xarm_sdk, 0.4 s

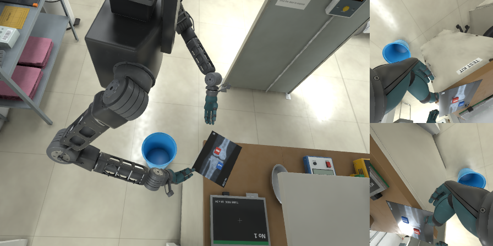R 329 -297 862, 80 60 -10, -3 -12 -99, 39, tips 14 20 124, 21 74 125, 4 74 125, -12 75 122. L 395 6 866, 21 -97 -9, -1 -9 100, 39, tips 15 -20 124, 21 -74 126, 4 -74 125, -12 -75 122. Base. Camera 188 -551 1910, 5 43 -90, 97 19 15
right.set_servo_cartesian([328.9, -296.5, 862.3, -95.6, -4.5, -52.8])
right.set_gripper_position(348)
right.move_thumb(14.4, 19.5, 124.4)
right.move_index(21.0, 74.0, 125.2)
right.move_middle(4.1, 73.7, 125.0)
right.move_ring(-12.4, 74.5, 121.8)
left.set_servo_cartesian([395.2, 5.9, 865.5, 95.1, -1.9, 11.8])
left.set_gripper_position(342)
left.move_thumb(15.2, -20.3, 124.3)
left.move_index(20.9, -73.6, 125.6)
left.move_middle(4.1, -74.1, 125.0)
left.move_ring(-12.4, -74.6, 121.7)
base.move(0.0, 0.0, 0.0)

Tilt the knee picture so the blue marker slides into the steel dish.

right.set_servo_cartesian([352.8, -273.2, 857.6, -95.1, -3.2, -52.9])
right.set_gripper_position(349)
right.move_thumb(14.5, 19.4, 124.5)
right.move_index(20.9, 73.7, 124.9)
right.move_middle(4.1, 73.9, 125.0)
right.move_ring(-12.4, 74.8, 121.8)
left.set_servo_cartesian([395.5, 5.6, 865.5, 95.0, -1.9, 11.8])
left.set_gripper_position(345)
left.move_thumb(15.3, -19.9, 124.3)
left.move_index(20.9, -73.8, 125.6)
left.move_middle(4.1, -73.9, 125.4)
left.move_ring(-12.5, -74.9, 121.7)
base.move(0.0, 0.1, 0.0)
